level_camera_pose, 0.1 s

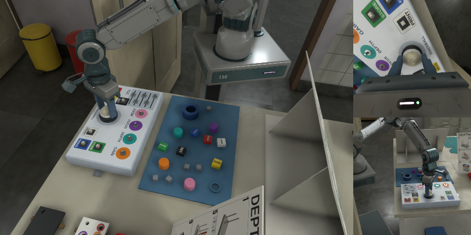R -212 580 574, 0 100 0, -75 0 66, 47. Camera 645, 1 73 68, 100 -1 0
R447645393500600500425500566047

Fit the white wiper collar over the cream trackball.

R447645393500600500425500566060
